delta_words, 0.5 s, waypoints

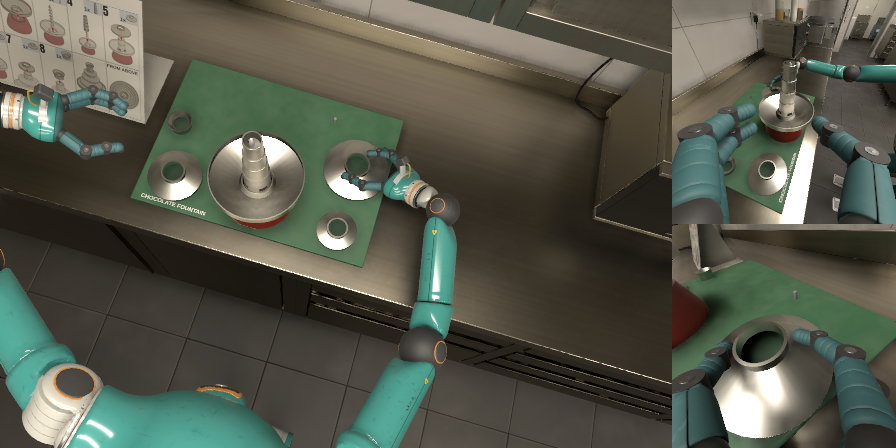R 169 1199 572, -63 42 65, 75 11 65, 89, tips 0 -65 145, 12 17 147, -12 64 147. L -323 917 491, 93 36 5, 6 0 -100, 61, tips 0 40 145, 12 -39 147, -12 -38 147. Base. Camera 2090, 7 94 33, 100 -8 0

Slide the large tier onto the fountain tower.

R close 8t500507500i500490500m500500500 L right 0 open 1t500500500i500500500m500500500
